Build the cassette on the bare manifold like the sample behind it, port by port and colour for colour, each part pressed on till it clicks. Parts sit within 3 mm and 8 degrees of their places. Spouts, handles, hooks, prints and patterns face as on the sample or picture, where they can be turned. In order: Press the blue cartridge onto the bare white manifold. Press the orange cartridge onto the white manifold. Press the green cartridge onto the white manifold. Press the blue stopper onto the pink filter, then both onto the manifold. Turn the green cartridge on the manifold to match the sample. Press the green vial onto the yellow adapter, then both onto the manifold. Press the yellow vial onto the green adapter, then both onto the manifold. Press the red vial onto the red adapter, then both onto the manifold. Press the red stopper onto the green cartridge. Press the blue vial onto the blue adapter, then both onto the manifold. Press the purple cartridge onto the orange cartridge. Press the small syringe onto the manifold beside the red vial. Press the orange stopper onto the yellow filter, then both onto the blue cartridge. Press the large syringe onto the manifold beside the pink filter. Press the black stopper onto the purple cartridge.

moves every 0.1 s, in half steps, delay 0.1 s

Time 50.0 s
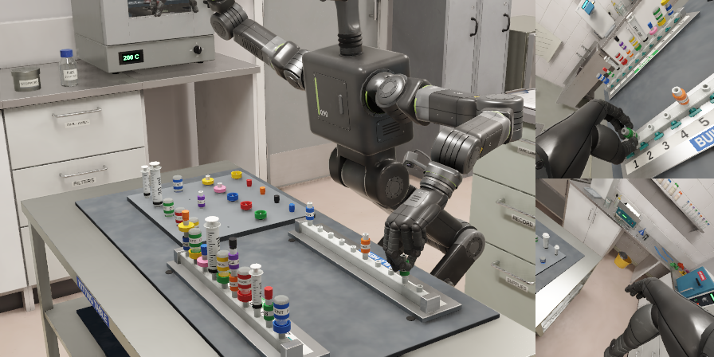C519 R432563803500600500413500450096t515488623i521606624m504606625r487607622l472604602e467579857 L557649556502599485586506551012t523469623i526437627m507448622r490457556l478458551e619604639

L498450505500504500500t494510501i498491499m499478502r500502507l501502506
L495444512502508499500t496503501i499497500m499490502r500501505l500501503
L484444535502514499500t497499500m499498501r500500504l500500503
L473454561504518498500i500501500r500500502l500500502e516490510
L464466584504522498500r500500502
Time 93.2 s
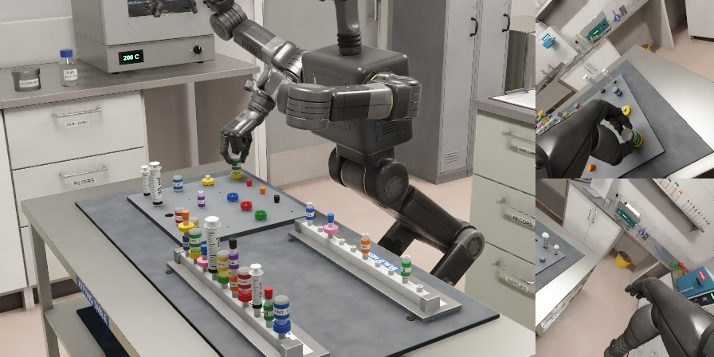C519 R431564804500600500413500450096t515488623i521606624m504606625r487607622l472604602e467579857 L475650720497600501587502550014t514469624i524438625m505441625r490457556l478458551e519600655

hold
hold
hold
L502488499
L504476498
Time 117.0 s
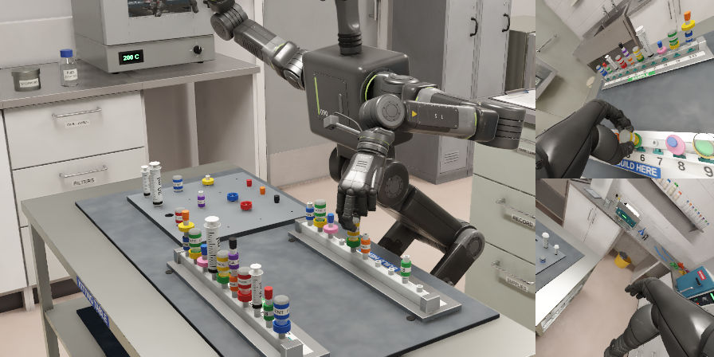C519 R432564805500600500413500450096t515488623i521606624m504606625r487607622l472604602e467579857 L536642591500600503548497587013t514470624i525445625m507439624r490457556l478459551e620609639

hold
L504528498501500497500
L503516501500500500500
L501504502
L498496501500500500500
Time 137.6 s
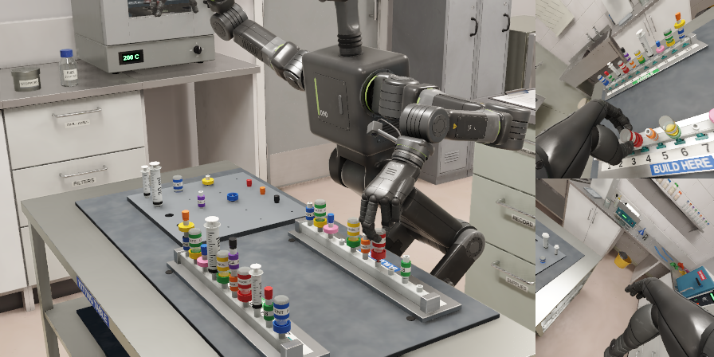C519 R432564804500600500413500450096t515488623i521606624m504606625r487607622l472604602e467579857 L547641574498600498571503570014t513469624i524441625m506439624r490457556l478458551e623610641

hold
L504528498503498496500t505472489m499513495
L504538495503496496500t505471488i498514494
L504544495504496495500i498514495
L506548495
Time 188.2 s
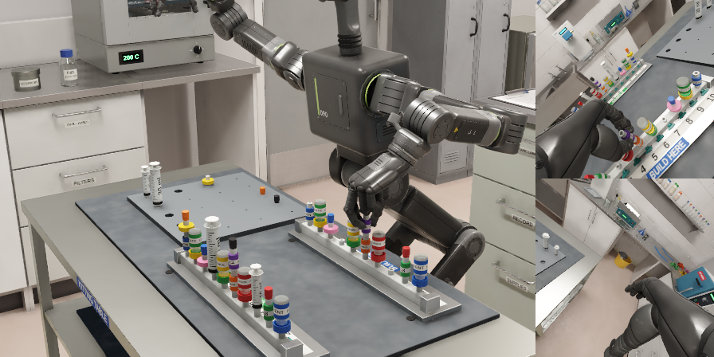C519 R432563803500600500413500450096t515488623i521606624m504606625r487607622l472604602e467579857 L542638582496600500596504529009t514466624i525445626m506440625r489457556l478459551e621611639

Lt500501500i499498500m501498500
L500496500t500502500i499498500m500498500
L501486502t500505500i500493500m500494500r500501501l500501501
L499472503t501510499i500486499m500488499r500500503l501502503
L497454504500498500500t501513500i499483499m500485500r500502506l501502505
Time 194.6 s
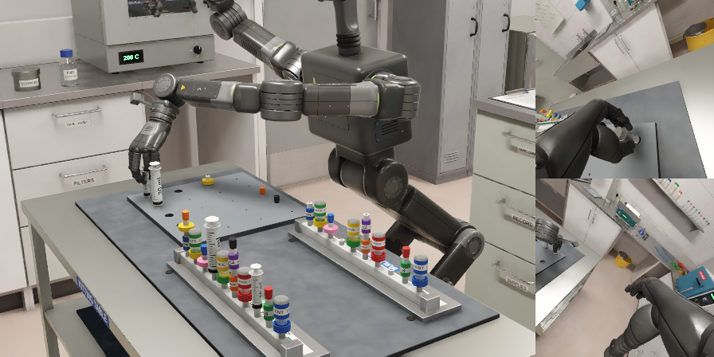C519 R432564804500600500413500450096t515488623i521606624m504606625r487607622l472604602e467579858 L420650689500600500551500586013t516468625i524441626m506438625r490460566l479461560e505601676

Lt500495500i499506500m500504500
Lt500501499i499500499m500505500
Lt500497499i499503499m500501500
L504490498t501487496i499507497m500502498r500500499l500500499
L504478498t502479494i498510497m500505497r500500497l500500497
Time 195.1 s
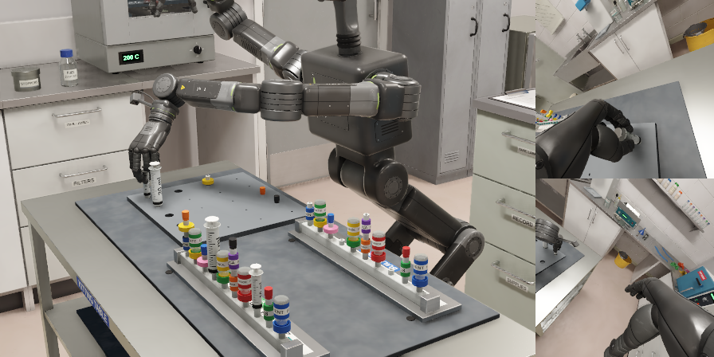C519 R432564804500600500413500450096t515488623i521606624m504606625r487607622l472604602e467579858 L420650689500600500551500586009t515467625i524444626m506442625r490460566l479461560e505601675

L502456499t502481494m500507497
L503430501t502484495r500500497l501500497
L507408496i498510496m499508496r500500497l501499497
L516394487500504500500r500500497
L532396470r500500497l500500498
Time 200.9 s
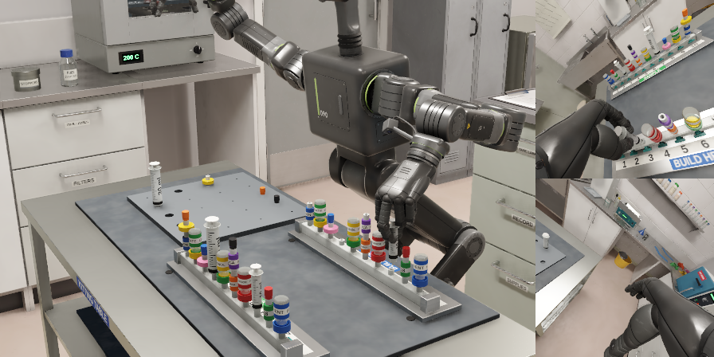C519 R432564803500600500413500450096t515488623i521606624m504606625r487607622l472604602e467579858 L552638565499600499575502566006t514464625i524445626m505442625r490457556l478458551e620609638

L500506500
L498508501501500502500
L501510502
L501510502
L499506503
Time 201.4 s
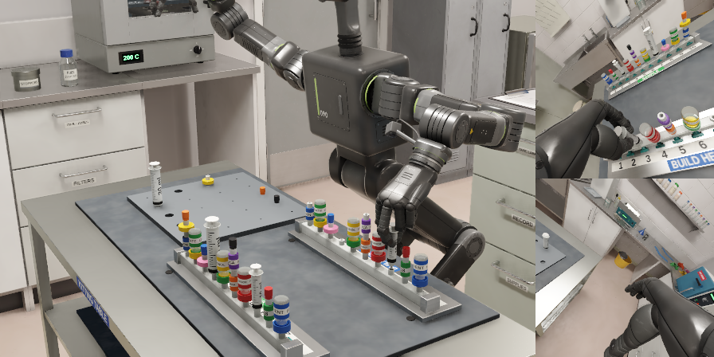C519 R432564803500600500413500450096t515488623i521606624m504606625r487607622l472604602e467579858 L552640565496600502575502566006t514464625i524445626m505442625r490457556l478458551e620610639

hold
hold
hold
L502510499502500499500
L504522498504500498500t501484494m500506497
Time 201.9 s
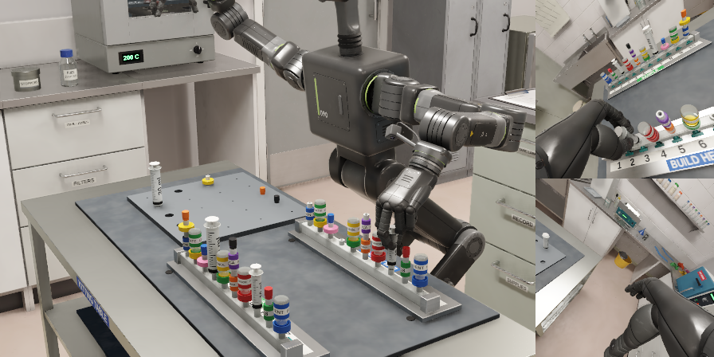C519 R432564803500600500413500450096t515488623i521606624m504606625r487607622l472604602e467579858 L552641566496600502575502566006t514464625i524445626m505442625r490457556l478458551e620610639

L504526498503500496500
L504530498t501482493i497510495m500507497
L505530497t503479492i497511495m500509497
Lt503477491i497512495m500509497
L504528495504500495500
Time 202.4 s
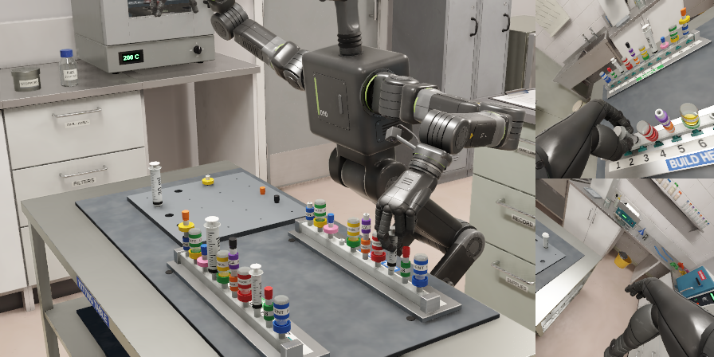C519 R432564805500600500413500450096t515488623i521606624m504606625r487607622l472604602e467579858 L552642566496600502575502566005t514464624i524446625m505441624r490457556l478458551e620610639

hold
hold
L505532497t504475489i497513494m500511495
L507536496t504474489i496514494m500512495
L507538496
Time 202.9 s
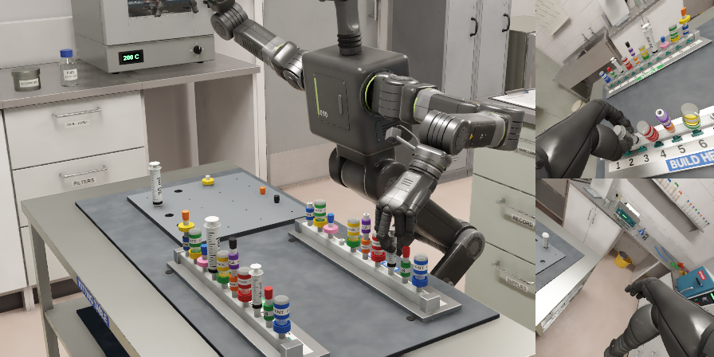C519 R432564805500600500413500450096t515488623i521606624m504606625r487607622l472604602e467579858 L552643565496600502575502566005t514463624i524446625m506441624r490457556l478458551e620610638

hold
hold
hold
L506526499503500496500
L504514500501500497500
L502504499502500499500
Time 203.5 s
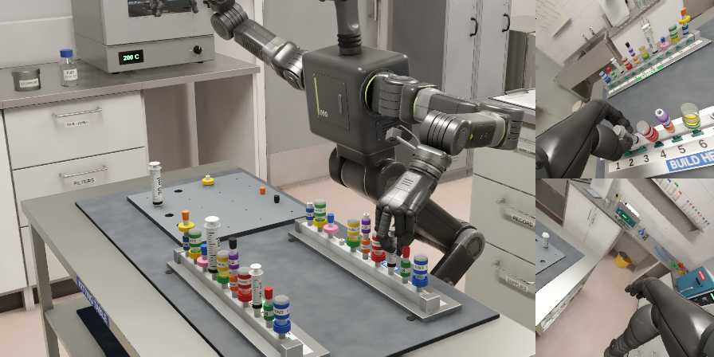C519 R432564804500600500413500450096t515488623i521606624m504606625r487607622l472604602e467579857 L552642565496600501575502566005t514463624i523445626m506441624r490457556l478458551e620610639

L501494502
L501494502
hold
hold
Lt503480493i498512496m500510496
L500498500t501493498i500504499m500504499
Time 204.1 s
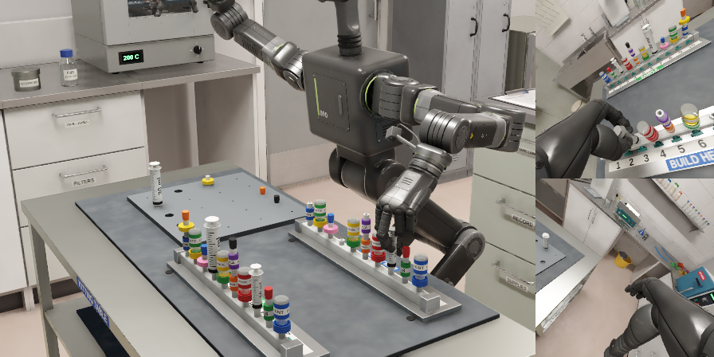C519 R432563803500600500413500450096t515488623i521606624m504606625r487607622l472604602e467579858 L552642565496600502575502566006t514463624i524444626m506440625r490457556l478458551e620610639

Lt500501500i500499500m500499500
Lt500501500
Lt500501500i499498500m500498500
L498496501t500502500i499498500m500498500
L498486501t500506500i500492500m500494500r500501501l500501501
L498470501t501511500i500486500m500487500r500503503
L499450503t501512500i500484498m500487500r500502506l501502505
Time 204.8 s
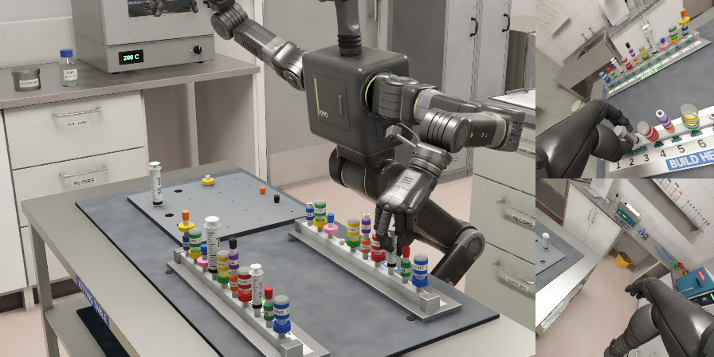C519 R432564803500600500413500450096t515488623i521606624m504606625r487607622l472604602e467579858 L552640565496600502575501566018t514469624i523438626m506435625r490458557l478459551e619609638

L497436504498498501500i500491499m500494500r500500505l501501504
L491438518499494498500i500497499m501500500r500500503
L482448539499492498500i500501500r500500502l500500502
L468466566499490498500r500500502
L460482588500488500500r500500502l500500502
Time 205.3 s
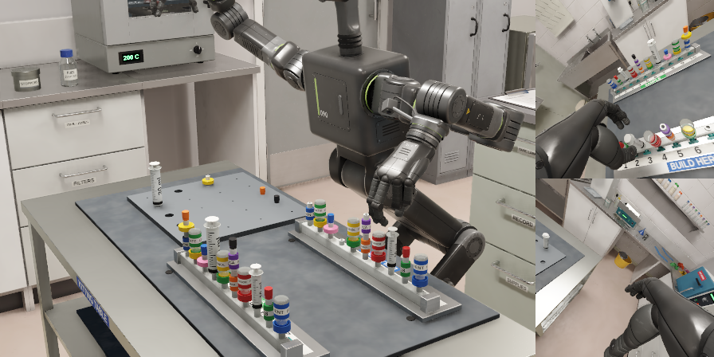C519 R432564803500600500413500450096t515488623i521606624m504606625r487607622l472604602e467579858 L550627570496600501572502569037t515479624i523427625m507427625r490460563l478461556e619609638

L452494603502488499500r500500502
L451502606502488499500r500500502l500500502
L450506604502488499500
L450510604502486499500
L449512602502486499500l501500501
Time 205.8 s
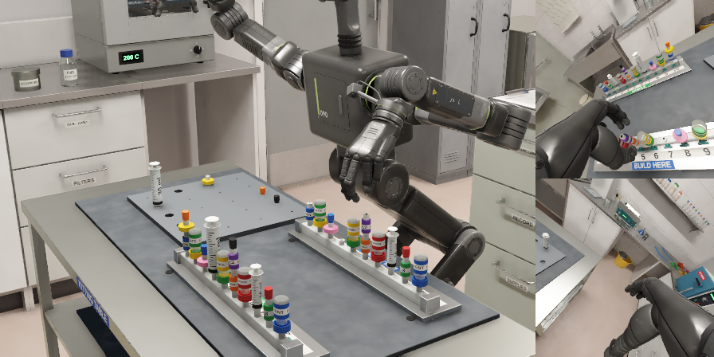C519 R432564804500600500413500450096t515488623i521606624m504606625r487607622l472604602e467579858 L538627596497600501564501577037t515479624i523427625m507427625r490459566l478461559e622609640

L449514602501488497500
L451518602501488497500
L452518603502488499500
L452520603500486500500
L451520602500486500500e430490468
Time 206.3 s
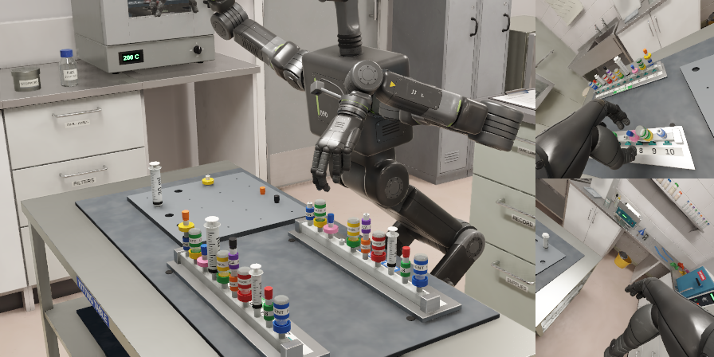C519 R432564804500600500413500450096t515488623i521606624m504606625r487607622l472604602e467579858 L525631622498600501555501584037t515479624i523427625m507427625r490459566l479461560e613608635

Re504498503 L451522602502486499500e415484469
L451520602502488499500e404480470
L453524601501488497500
L452524599501488497500
L453528601502486499500e364478493
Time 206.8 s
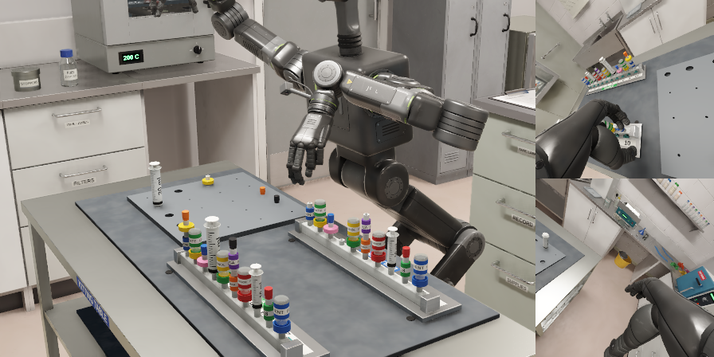C519 R432564804500600500413500450096t515488623i521606624m504606625r487607622l472604602e468579858 L513637648499600500545501589037t515479624i523427625m507427625r490459566l479461560e587604628

L452528603502486499500e359464505
L454528600502486499500e364446520
L453530598502486499500e364434538
L455530597500486500500e366426555
Re497502499 L458532593500488500500e374430569
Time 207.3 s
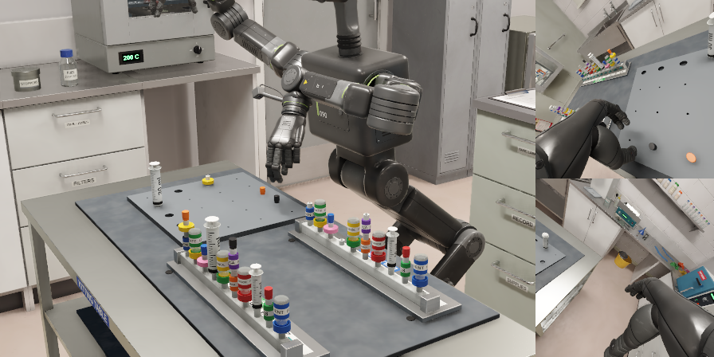C519 R432564804500600500413500450096t515488623i521606624m504606625r487607622l472604602e468579858 L501644671499600500535500594037t515479624i523427625m507427625r490459566l479461560e558594632

L464532579500490500500e397442571
L471530562502492499500e423454564
L483522538502494499500e453468544
L492518520e473482527
L499510507e488492513
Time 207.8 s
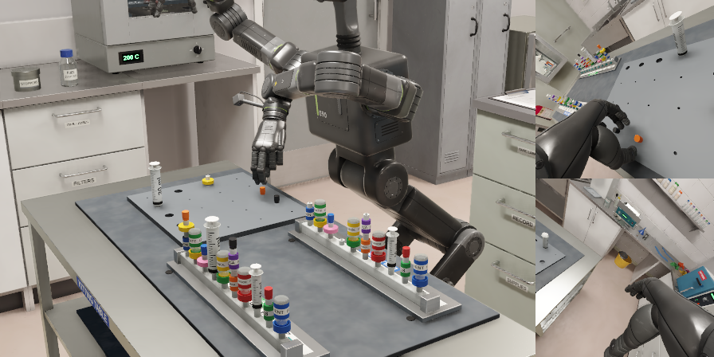C519 R431564804500600500413500450096t515488623i521606624m504606625r487607622l472604602e467579857 L492652690501600500527500596037t515479624i523427625m507427625r490459566l479461560e533580649

hold
hold
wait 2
L504498498
L505498497
hold
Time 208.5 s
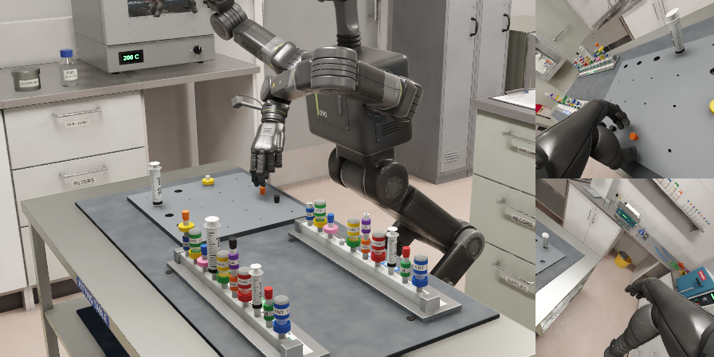C519 R432564804500600500413500450096t515488623i521606624m504606625r487607622l472604602e467579858 L492653691500600500527500596037t515479624i523427625m507427625r490459566l479461560e533579649

hold
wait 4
L501508497t500495500i500504500m500504500
L498516496
L498522496i500504500m500505500
L499524498t500496500i500504500m500505500
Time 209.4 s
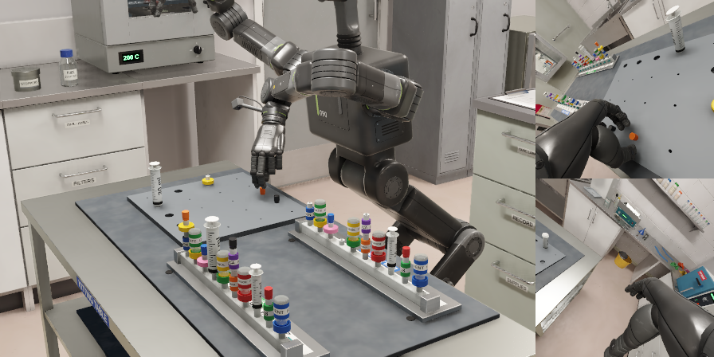C519 R432564804500600500413500450096t515488623i521606624m504606625r487607622l472604602e467579858 L492656690500600500527500596030t515475624i523430625m507430625r490459566l479461560e532581649

L502518499i500504500m500505500
L502510499t500496500i500504500m500505500
Lt500496500i500504500m500505500
Lt500496500i500504500m500505500
Lt500496500i500504500m500505500
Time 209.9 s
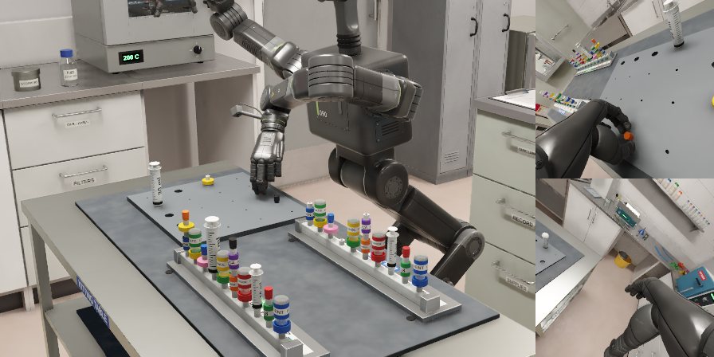C519 R432564804500600500413500450096t515488623i521606624m504606625r487607622l472604602e467579858 L492659690500600500527500596019t515470624i523436625m507437625r490459566l479461560e531583649

Lt500496500i500504500m500505500
Lt500496500i500504500m500505500
Lt500496500i500504500m500505500
Lt500501500i500504500m499500500
Li500505500
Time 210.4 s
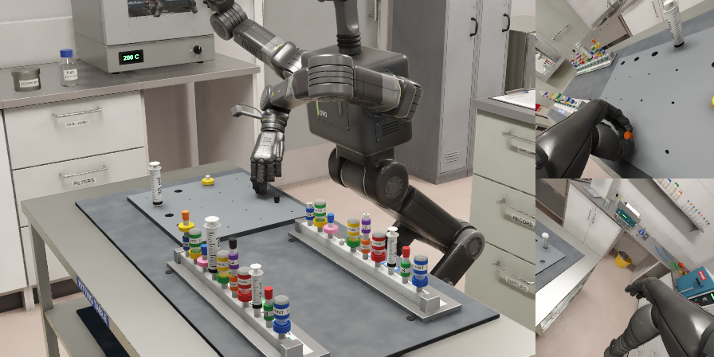C519 R432564804500600500413500450096t515488623i521606624m504606625r487607622l472604602e467579858 L492659690500600500527500596008t515466625i523442625m507444626r490459566l479461560e531583649

L503492501t500495499i500501500m500503499
L503482501t501488497i500502499m500506498r500500499l500500499
L496468502499508503500t501487496i499502498r500500497l500500497
L488458506499518503500t501489497i499504498m499506498
L471456517498526501500t501488497i499506498m499507497r500500497l501500497
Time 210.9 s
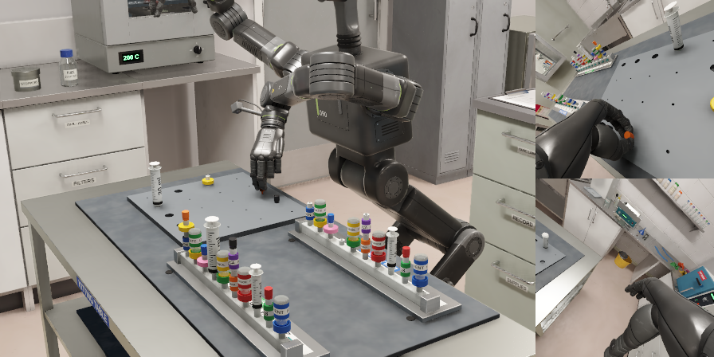C519 R432564804500600500413500450096t515488623i521606624m504606625r487607622l472604602e467579858 L491655690499600500530500595005t516464624i524443625m506445626r490459564l479461558e533580649

L454460528498532501500t501488496i499507497m500508496r500500497
L440468535498536501500t500487495l501499498e483480524
L434474538499538503500r500500497l500500498
L432482539499538503500i498506498l500500498
L435488540499536503500t501484495i498507498r500499497l500500498
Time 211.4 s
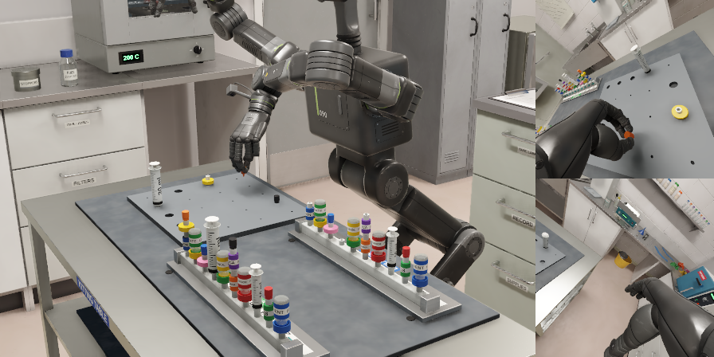C519 R431564804500600500413500450096t515488623i521606624m504606625r487607622l472604602e467579857 L477646698499600499557502582005t516464624i524443625m507446625r490460560l479460554e529577654

L437494539497534504500t501483494i498508497m499508496l500499498
L436498537497534504500t501482494i498509497m499509496r500499498
L443504534499532503500r499499498l500499499e476510519
L456508527499526503500l500499499e481506516
L472512516499518503500m499509495r499499499
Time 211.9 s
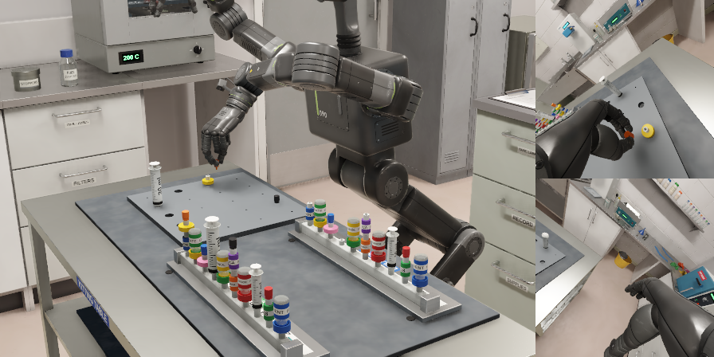C519 R431564804500600500413500450096t515488623i521606624m504606625r487607622l472604602e467579857 L460646708497600497579504562004t516464624i524443625m507446626r490458557l478459552e522579660

L487514509
L496510502
hold
hold
hold
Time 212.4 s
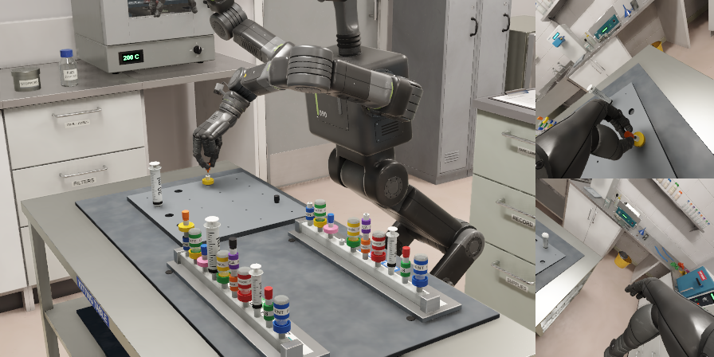C519 R432564804500600500413500450096t515488623i521606624m504606625r487607622l472604602e467579857 L457649710496600497582505557004t516464624i524443625m507446625r489458556l478458551e521580660

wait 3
L500502500
L499506498499502498500
L499508498
L502508499
L503510501
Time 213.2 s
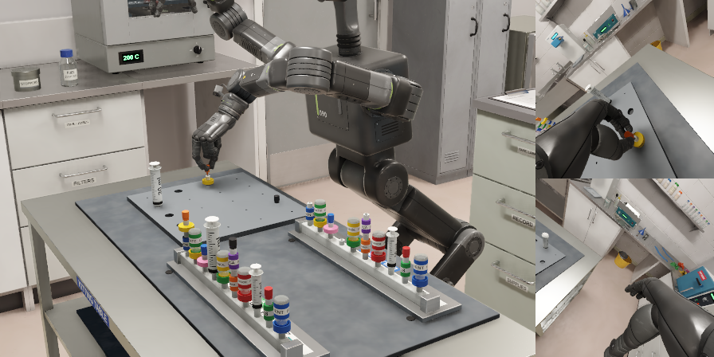C519 R431564804500600500413500450096t515488623i521606624m504606625r487607622l472604602e467579857 L456651709497600497582505557004t516464624i524443625m507446625r489458556l478458551e520581660

L504510500
L502506499
L502500499
hold
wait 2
L504510498502500499500
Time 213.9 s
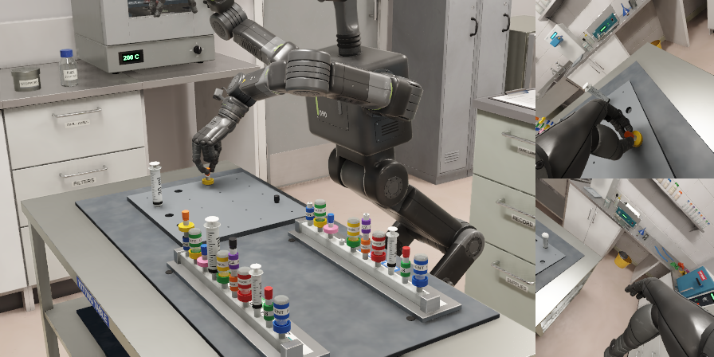C519 R432564804500600500413500450096t515488623i521606624m504606625r487607622l472604602e467579857 L457652710497600497582504557004t516464624i524443625m507446625r489458556l478458551e520582660

L505522497501498497500
L505526497
L506532499500500496500
hold
hold
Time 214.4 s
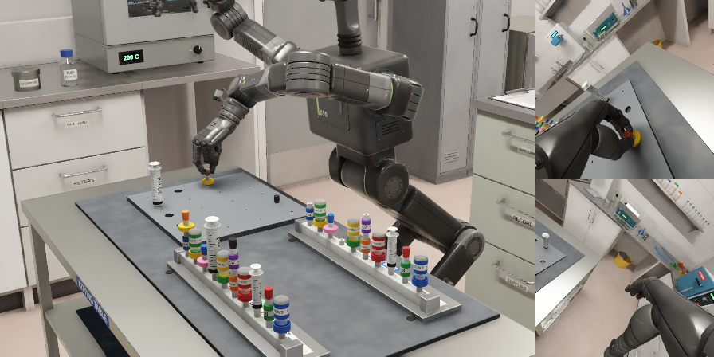C519 R432564804500600500413500450096t515488623i521606624m504606625r487607622l472604602e467579858 L457654710497600497582504557004t516464624i523444625m506446624r489458556l478458551e519584660

hold
L505512497501500497500
L503500496500500500500
L501498497
hold
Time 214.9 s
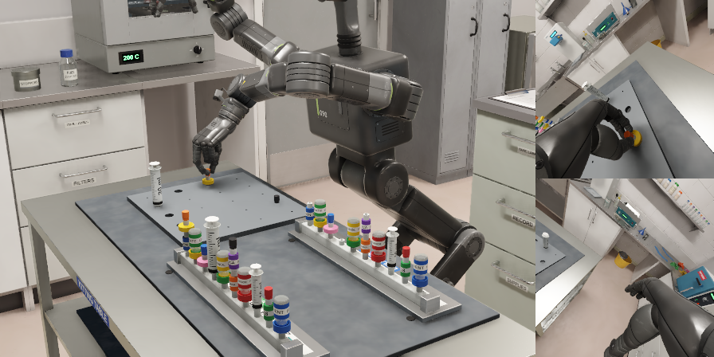C519 R431564804500600500413500450096t515488623i521606624m504606625r487607622l472604602e467579857 L456653710497600497582504557004t516464624i524443625m507446625r489458556l478458551e519584660

hold
hold
L504488498e502490504
L504476498e507482501
L509460491e516474496
